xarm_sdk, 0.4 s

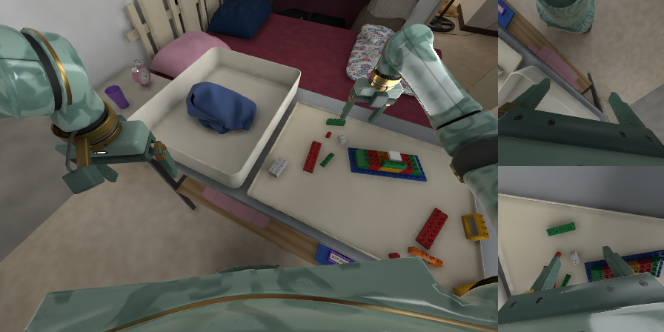R 573 -394 88, -2 0 -100, -19 -98 0, 80. L 357 193 195, 0 0 -100, 0 100 0, 110. Base. Camera 170 -6 512, 51 -4 -86, -8 -100 0
right.set_servo_cartesian([572.7, -394.5, 88.2, 179.7, 1.1, -11.2])
right.set_gripper_position(615)
left.set_servo_cartesian([357.2, 192.6, 194.9, 179.9, 0.0, -180.0])
left.set_gripper_position(850)
base.move(0.0, 0.0, 0.0)

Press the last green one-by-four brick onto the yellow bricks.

right.set_servo_cartesian([623.1, -370.1, 59.5, 179.4, 0.1, -10.4])
left.set_servo_cartesian([357.1, 192.7, 194.8, 180.0, 0.0, -180.0])
